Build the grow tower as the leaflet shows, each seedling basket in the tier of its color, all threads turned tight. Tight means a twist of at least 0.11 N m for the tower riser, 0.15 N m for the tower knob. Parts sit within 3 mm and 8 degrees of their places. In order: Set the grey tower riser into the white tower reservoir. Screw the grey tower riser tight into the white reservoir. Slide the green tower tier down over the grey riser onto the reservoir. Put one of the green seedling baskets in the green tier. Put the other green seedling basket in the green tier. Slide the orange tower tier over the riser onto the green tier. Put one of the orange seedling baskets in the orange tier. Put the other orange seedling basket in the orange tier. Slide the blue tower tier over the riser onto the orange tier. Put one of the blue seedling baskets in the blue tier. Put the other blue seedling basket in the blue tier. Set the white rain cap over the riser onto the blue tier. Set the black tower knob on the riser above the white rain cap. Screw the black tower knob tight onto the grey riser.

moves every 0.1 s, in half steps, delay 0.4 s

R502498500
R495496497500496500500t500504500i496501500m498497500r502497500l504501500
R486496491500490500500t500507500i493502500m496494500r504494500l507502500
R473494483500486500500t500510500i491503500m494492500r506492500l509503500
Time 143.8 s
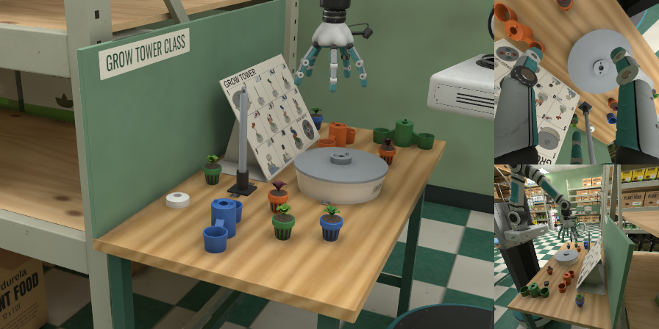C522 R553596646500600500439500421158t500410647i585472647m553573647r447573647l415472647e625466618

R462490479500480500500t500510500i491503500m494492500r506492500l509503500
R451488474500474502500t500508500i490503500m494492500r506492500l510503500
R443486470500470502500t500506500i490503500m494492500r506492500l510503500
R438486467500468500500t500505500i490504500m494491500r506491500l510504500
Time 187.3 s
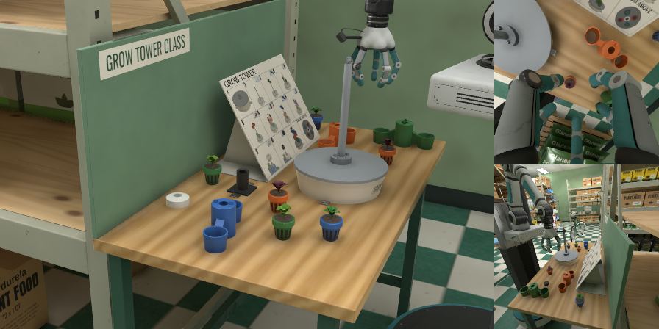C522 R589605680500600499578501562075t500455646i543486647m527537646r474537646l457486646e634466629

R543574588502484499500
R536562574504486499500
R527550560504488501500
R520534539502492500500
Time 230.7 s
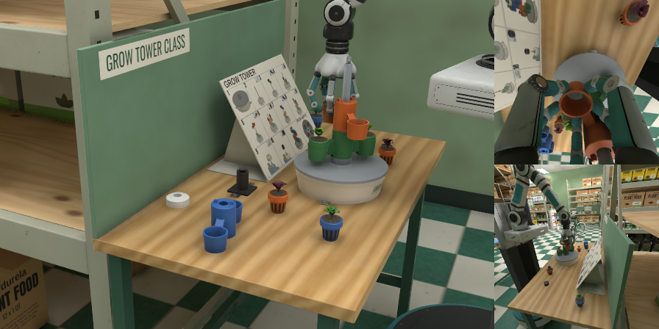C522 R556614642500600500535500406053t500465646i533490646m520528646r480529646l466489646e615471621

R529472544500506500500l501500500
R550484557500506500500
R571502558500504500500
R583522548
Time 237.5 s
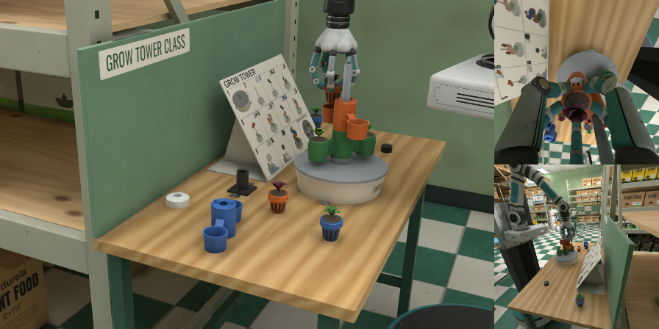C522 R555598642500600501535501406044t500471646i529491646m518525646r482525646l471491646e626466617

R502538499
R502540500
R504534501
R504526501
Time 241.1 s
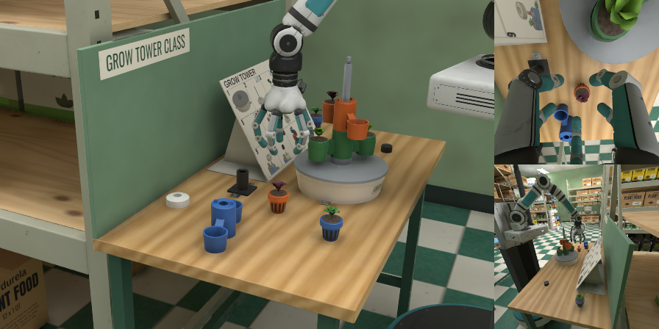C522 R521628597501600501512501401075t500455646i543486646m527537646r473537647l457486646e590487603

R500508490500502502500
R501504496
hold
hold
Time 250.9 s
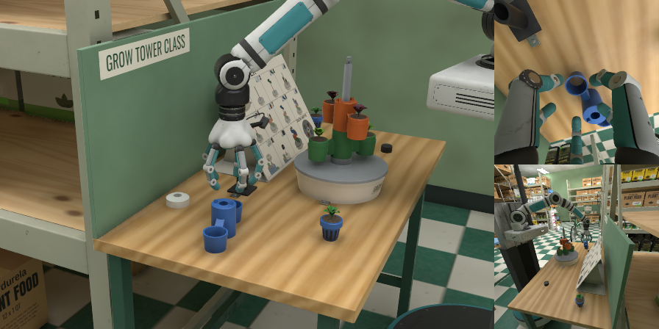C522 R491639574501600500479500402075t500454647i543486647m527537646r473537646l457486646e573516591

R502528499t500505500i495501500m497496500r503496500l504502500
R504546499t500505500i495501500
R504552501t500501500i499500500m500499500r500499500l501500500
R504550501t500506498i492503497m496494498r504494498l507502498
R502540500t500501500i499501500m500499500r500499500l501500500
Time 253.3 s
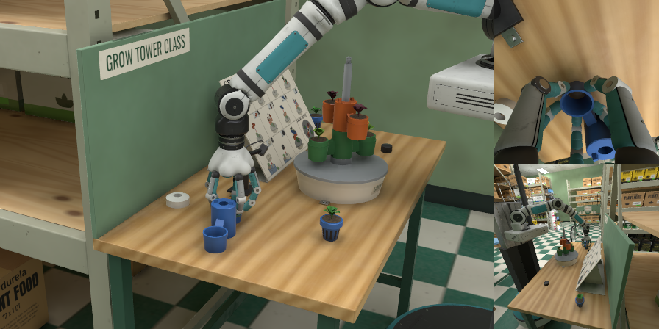C522 R491655574500600500479500402048t500469647i531490647m519526647r481526647l470490647e569528590

R550426522500516500500t500523488l532511481
R571414531500522500500
R578408535500524500500
R580406535500524500500
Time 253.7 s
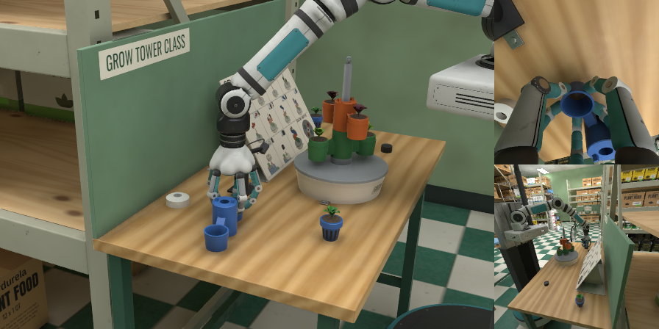C522 R492653574501600500479500402044t500471645i529490645m518526646r482525646l472491646e569525590

R581408533500524500500
R581408533499524498500
R580408535499526498500
R580408535500526498500
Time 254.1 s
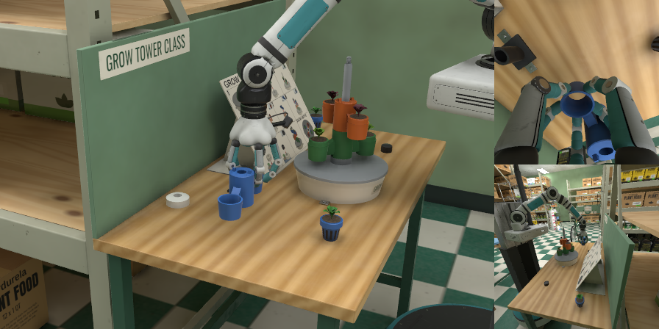C522 R505636580500600500465500406044t500471645i529490645m518526646r483525646l472491646e579503593

R580408535500524498500
R580408535500524498500
R580408535500526498500i469511482m481471480r519471480
R580408535500526500500
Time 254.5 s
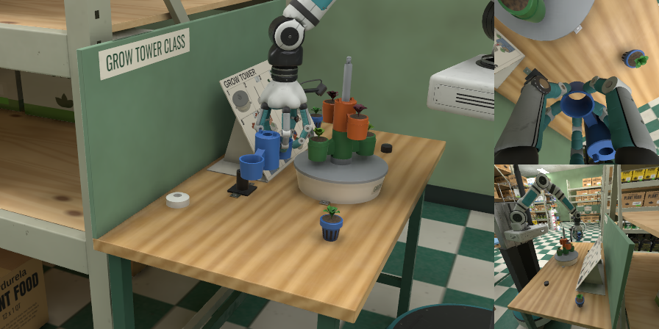C522 R522617587500600500448500414044t500471645i529490645m518526646r483525646l472491646e595483598

R580408535498524500500
R581410539499524498500
R580412543500526498500
R578418553500526498500
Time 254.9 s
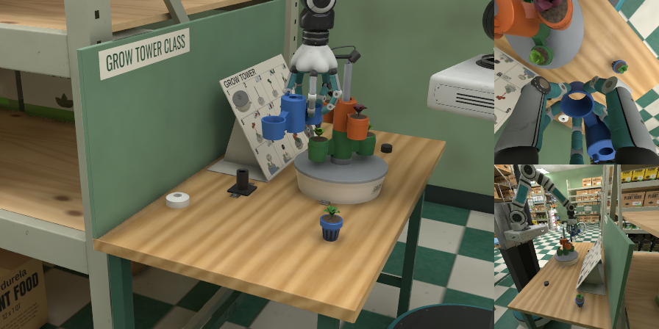C522 R539598594500600501433500425044t500471645i529490645m518526646r483525646l472491646e616469603

R577426565500526498500
R572442577500526498500
R566458587500526498500
R552472586500522498500
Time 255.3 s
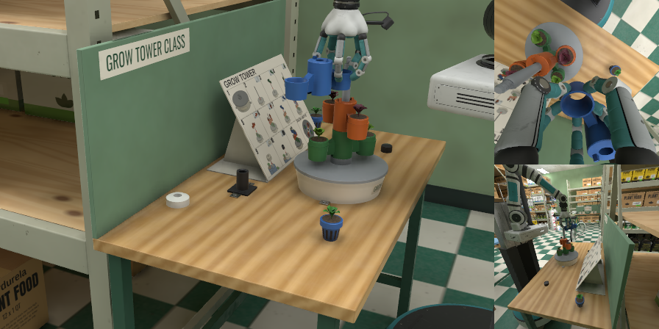C522 R556579603500600500421500439044t500471645i529490645m518526646r483525646l472491646e642462606

R538482573500516498500
R528490554500512500500
R518494537502508500500i470512482r518470479l531512481
R511496523502504500500
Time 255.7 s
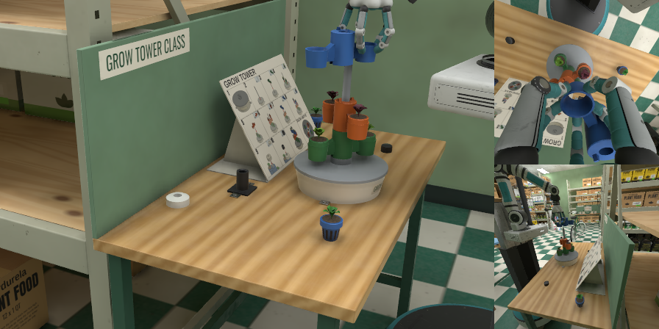C522 R569568616500600500412500453044t500471645i529490645m518526646r483525646l472491646e663461605

R505498514
R503498507500502500500
hold
hold
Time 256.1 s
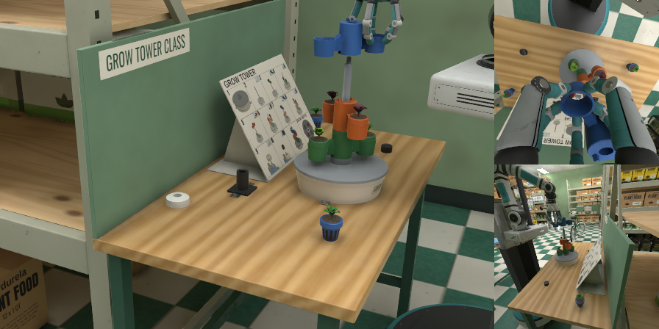C522 R578565630500600500407500464044t500471645i529491645m518526646r482525646l472491646e667462602

hold
R501508502
R501520504
R501526502
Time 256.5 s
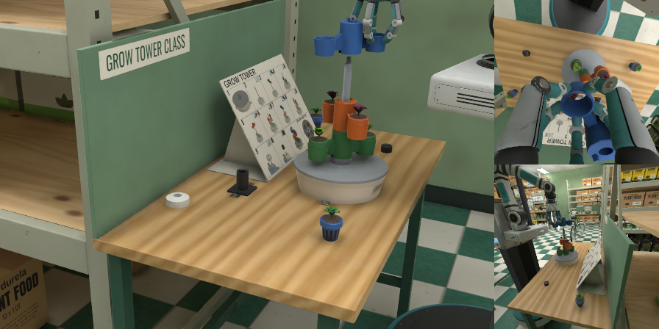C522 R578565631500600500406500466044t500471645i529491645m518526646r482525646l472491646e667462602

R501528502
R502528500
R501528502
R502534500
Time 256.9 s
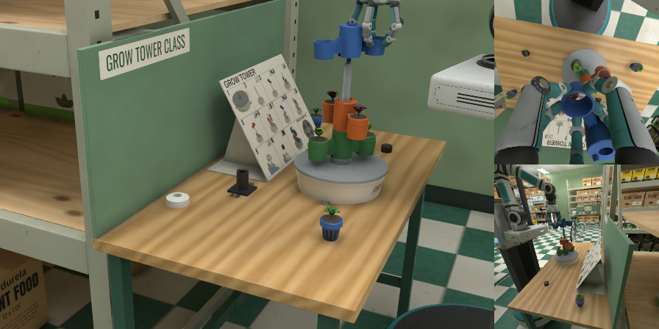C522 R578567632500600500406500466044t500471645i529491645m518526646r482525646l472491646e666462602

R502544500
R501560502m481470479l531512482
R501572502
R504566501
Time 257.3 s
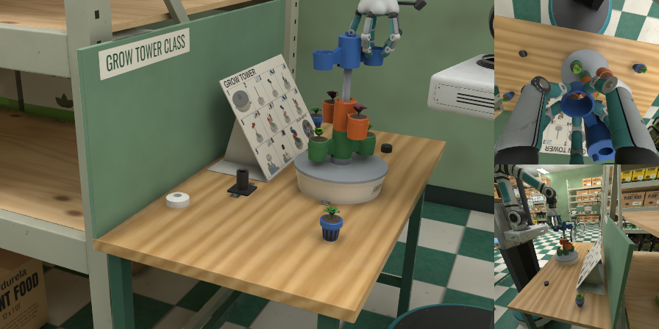C522 R578574632500600500406500465044t500471645i529491645m518526646r482525646l472491646e663461604

R502550500
R504534501
R504522501
R501510502
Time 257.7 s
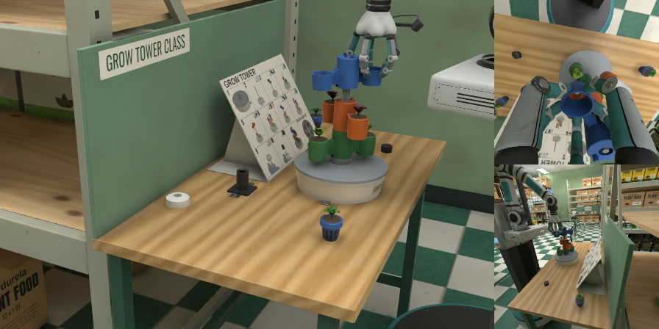C522 R578588632501600500406501465044t500471645i529491645m518526646r482525646l472491646e654461606

R501504502
hold
hold
hold
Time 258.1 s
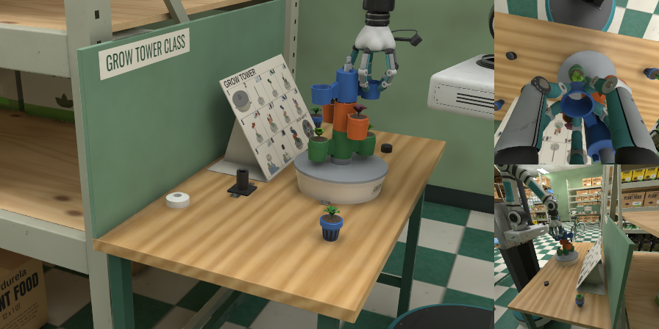C522 R578595632501600500406501465044t500471645i529491645m518526646r482525646l472491646e647461609

Rt500512495i484507493m490484492r510483492l517507493
R502498500t500499500i499500500m500499500r500499500l501500500
Ri501500500m500501500r500501500l499500500
hold
Rt500500499i500500499m500500499r500500499
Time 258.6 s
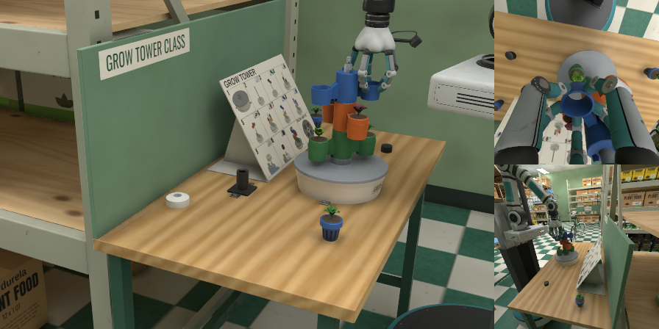C522 R578596632500600500406500465044t500471645i529491645m518526646r482525646l472491646e647461609

Rl500500499
Rt500495500i504499500m503503500r497503500l496499500
R502494500t500490500i510497500m506507500r494507500l490497500
R502476500t500487501i513496501m508510500r492510500l487496500
R503458505i509497501m505507500r494507500l491497500
R512454519500496500500i504499501
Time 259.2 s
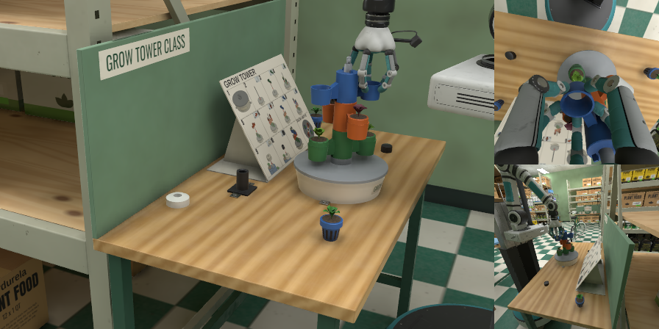C522 R578595632500600500406500465050t500468646i532490645m519528646r481527646l469490646e647461609

R517460541500492500500
R514478573500490500500
R505496602500486498500
R493514618500484498500
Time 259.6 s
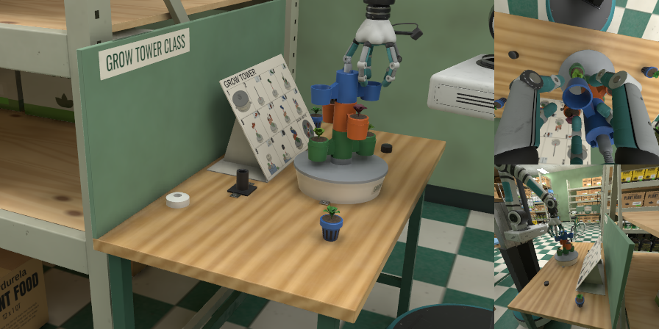C522 R578590632500600500406500465074t500455646i543486646m527537646r473536646l458486646e651461608

R484528622500486500500
R482538621502486500500
R484544620502486500500
R485548616502486500500
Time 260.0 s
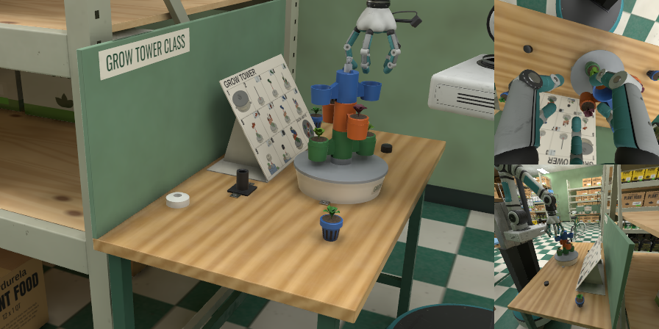C522 R580586649500600500410500457075t500455646i544486647m527537646r473537646l457486646e651461608

R487552616504486501500
R488554614504484501500
R488556614502484500500
R488556614502486500500
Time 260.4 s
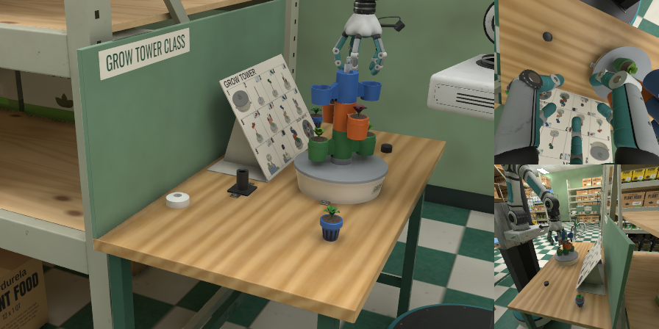C522 R576594675500600499415499448075t500455646i544486647m527537646r473537646l457486646e635464622

R486556614502486500500
R486556612504484501500
R484556611504484501500
R480558610502484500500
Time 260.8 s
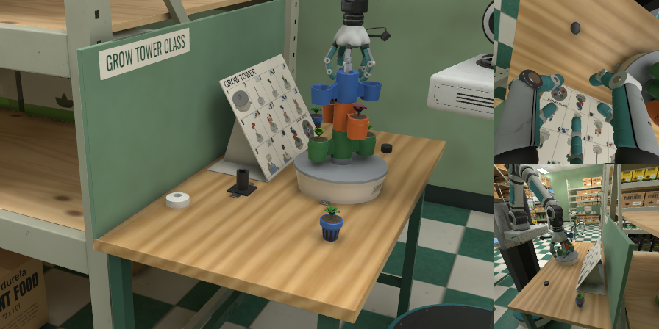C522 R574606700500600499421499438075t500455646i544486647m527537646r473537646l457486646e624473640

R477560608502484500500
R470562602502482500500
R465562590502482500500
R460556567502484500500
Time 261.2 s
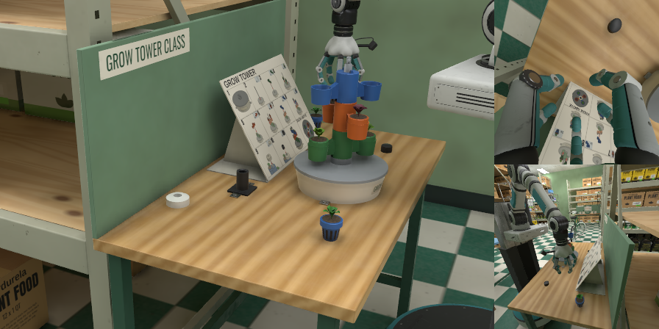C522 R570618724500600499429500430075t500455646i544486647m527537646r473537646l457486646e616487658

R461546542504486501500
R466532521503490503500
R475520509501494502500
R487510503
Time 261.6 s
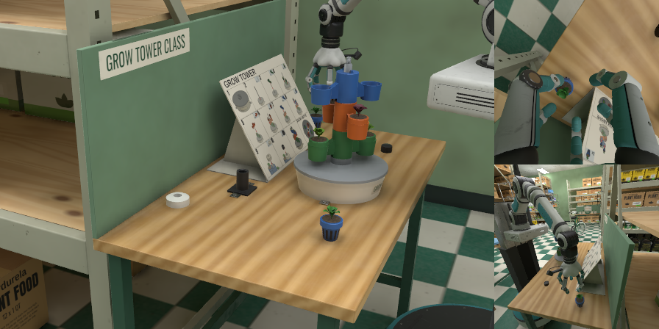C522 R564631745501600499438500421075t500455646i544486647m527537646r473537646l457486646e610509673

R494504501502498500500
hold
hold
hold
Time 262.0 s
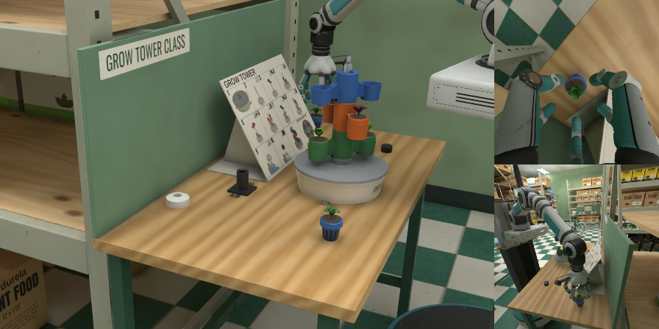C522 R558638749500600500444500417075t500455646i544486647m527537646r473537646l457486646e607521677

hold
hold
R501498496
hold
R500498498
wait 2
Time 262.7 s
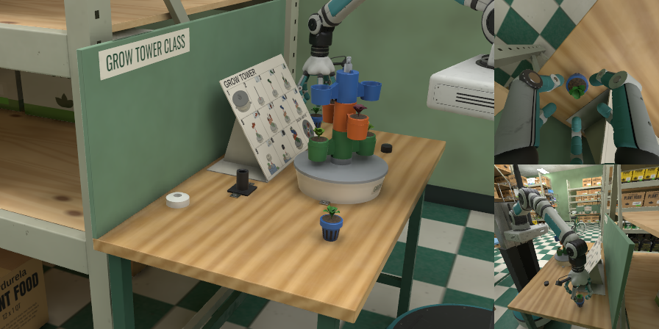C522 R557638749500600500444500417075t500455646i544486647m527537646r473537646l457486646e606522677

R502516499t500501500i498500500m500499500r501499500l501500500
R502536499t500505500i495501500m498497500r503497500l504501500
R502550499
R502550500m498497500r503497500
R502540499t500502500i496502499m498497500r502497500l503501500
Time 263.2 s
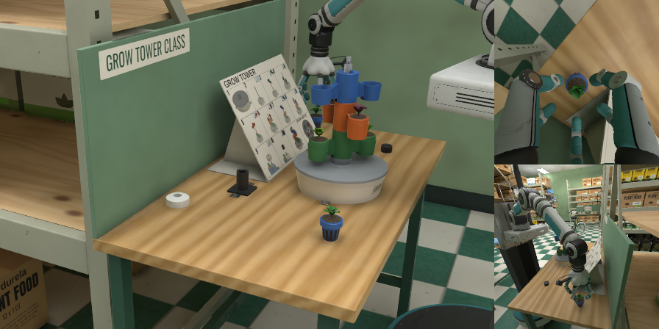C522 R557638749500600500444500417075t500455646i544486647m527537646r473537646l457486646e606522677

R502526499t500507498i489504497m494492498r506492498l510503498
R500512498t500499500i500501500m499499500r500500501l501500500
R500506498t500498501i503499501m501501501
Rl496499501
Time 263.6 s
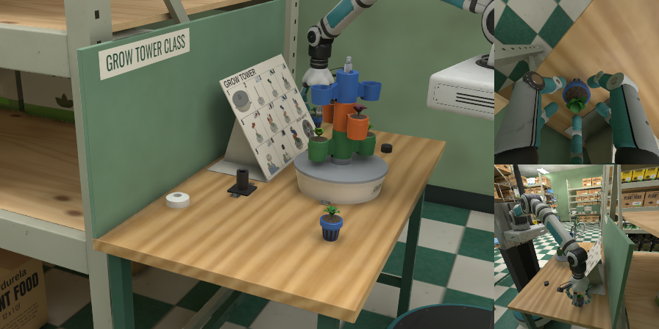C522 R557649749500600500444500417066t500460646i539487647m525534646r476534646l461487646e605529678

Rr499501500
hold
hold
Rt500504500i496501500m498497500r502497500l503501500
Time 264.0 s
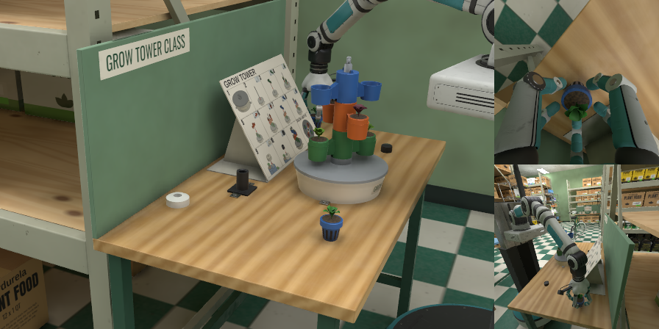C522 R557652749500600500444500417063t500460647i537488646m523532646r477532647l463488646e604532679

Rt500506500i495501500m497496500r503496500l504501500
Rt500506500m497496500r503496500
Rt500506500i495502500m497496500r503496500l504501500
Rt500506500i495502500m497496500r503496500l504501500
Rt500506500i495502500m497496500r503496500l504501500
Rt500503500i495502500m499498500r503496500l504501501
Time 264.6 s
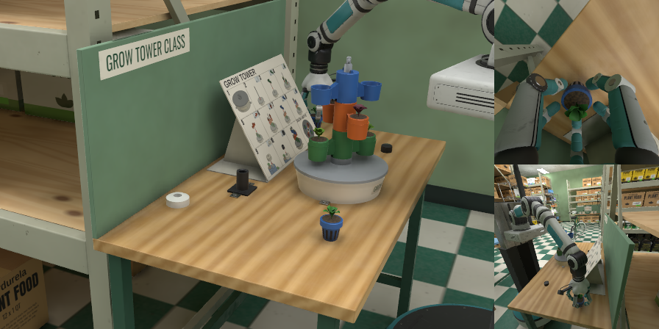C522 R557652749500600500444500417057t500464647i535489647m522530647r479530647l465489646e604532679

Rt500500499i500500499m500500499r500500499l504502501
Rt500500499i500500499m500500499r500500499l505502500
Rt500507498i493502498m496494498r504494498l505502498
Rt500513495i484505494m490487494r509487494l512504494
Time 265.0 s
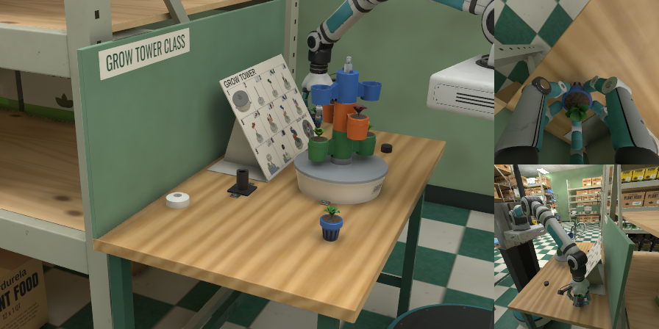C522 R557652749500600500444500417048t500469648i531490647m519527647r481526647l469490646e604532679

Rt500518492i476508489m486480489r514480489l520506489
R506488499t500518492i476508488m485479489r515480489l522507489
R512470501500498500500m486479489r515480489
R526452494500496500500l521506489
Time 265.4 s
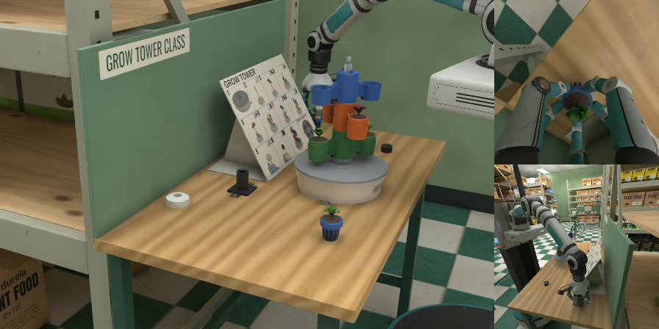C522 R557652749500600500444500417047t500470647i530490647m519527647r481526647l471491647e604532679

R543442481500494500500
R549434458500492500500
R539428429500488500500
R528426408498484500500
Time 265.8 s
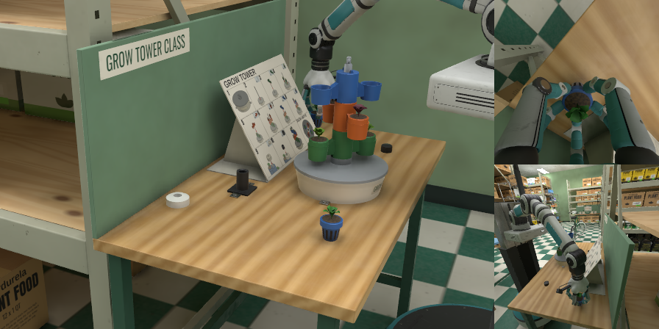C522 R559648749500600500445500417045t500471647i529491647m518526646r482525646l472491646e605529679

R520426398498484500500
R516428395499484498500
R515430393499482498500
R517430393498482500500
